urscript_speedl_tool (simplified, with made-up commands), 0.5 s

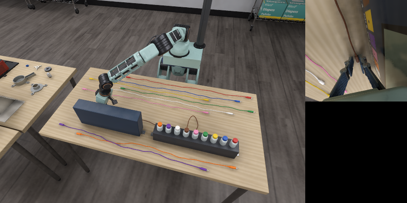R -352 912 739, -29 95 11, -34 0 -94, 22. Base. Camera 936, -2 75 66, 100 3 0

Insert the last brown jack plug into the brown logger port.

speedl(in_tool([-0.001, 0.000, 0.000, 0.00, 0.00, 0.00]), a=5)
rq_move(255)
set_base([0.000, 0.000, 0.000])
